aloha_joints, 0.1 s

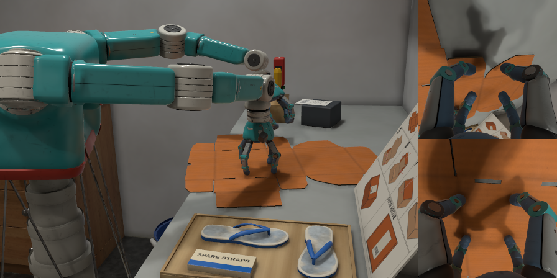R joints 89 13 -81 50 90 -80 -76, 556 -18 15, -1 0 -100, -64 77 0, 85, tips 0 -49 123, 49 0 123, 0 49 123, -49 0 123. L joints 89 43 -91 55 114 -51 -112, 681 203 67, 30 -33 -90, 72 70 -1, 55, tips 0 34 123, 31 0 123, 0 -34 123, -34 0 123. Torso joints 309. Base. Camera 310 -1129 447, 10 95 -30, 99 -12 -4
[1.559, 0.744, -1.590, 0.953, 1.986, -0.894, -1.960, 0.43, 0.000, 0.034, 0.123, 0.031, 0.000, 0.123, 0.000, -0.034, 0.123, -0.034, 0.000, 0.123, 1.561, 0.235, -1.416, 0.877, 1.570, -1.392, -1.321, 0.67, 0.000, -0.049, 0.123, 0.049, 0.000, 0.123, 0.000, 0.049, 0.123, -0.049, 0.000, 0.123, 0.309, 0.000, 0.000, 0.000]

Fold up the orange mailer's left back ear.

[1.516, 0.736, -1.581, 0.907, 1.972, -0.883, -1.994, 0.43, 0.000, 0.034, 0.123, 0.032, 0.000, 0.123, 0.000, -0.034, 0.123, -0.034, 0.000, 0.123, 1.547, 0.224, -1.430, 0.870, 1.555, -1.373, -1.316, 0.69, 0.000, -0.049, 0.123, 0.040, 0.000, 0.124, 0.000, 0.052, 0.124, -0.043, 0.000, 0.123, 0.309, 0.000, 0.000, 0.000]
